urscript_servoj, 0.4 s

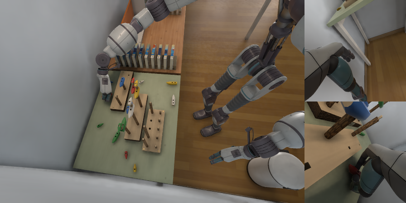R joints 69 33 -70 59 106 -42 -94, 851 -169 767, 40 5 -91, 3 100 7, 7, tips 24 37 133, 27 75 135, 9 54 81. L joints -32 13 18 121 30 -41 -13, 249 382 652, 0 0 -100, -100 0 0, 119, tips 21 14 152, 30 -130 154, 6 -130 154. Torso joints 531. Base. Camera 618 406 1627, -6 -46 -89, -96 27 -8
servoj([1.2059, 0.5721, -1.2218, 1.0316, 1.8457, -0.7372, -1.6478]) # right
rq_move(240) # right
set_thumb([0.024, 0.037, 0.133]) # right
set_index([0.027, 0.075, 0.135]) # right
set_middle([0.009, 0.054, 0.081]) # right
servoj([-0.5609, 0.2197, 0.3144, 2.1123, 0.5246, -0.7167, -0.2250]) # left
rq_move(0) # left
set_thumb([0.021, 0.014, 0.152]) # left
set_index([0.030, -0.130, 0.154]) # left
set_middle([0.006, -0.130, 0.154]) # left
set_torso([0.531])
set_base([0.000, 0.000, 0.0000])

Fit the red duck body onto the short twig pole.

servoj([1.2779, 0.6329, -1.2362, 1.1602, 1.8357, -0.8152, -1.5839]) # right
rq_move(255) # right
set_thumb([0.024, 0.043, 0.130]) # right
set_index([0.028, 0.066, 0.131]) # right
set_middle([0.009, 0.055, 0.079]) # right
servoj([-0.5603, 0.2202, 0.3149, 2.1134, 0.5253, -0.7170, -0.2246]) # left
set_thumb([0.021, 0.013, 0.152]) # left
set_base([0.000, 0.000, -0.0003])
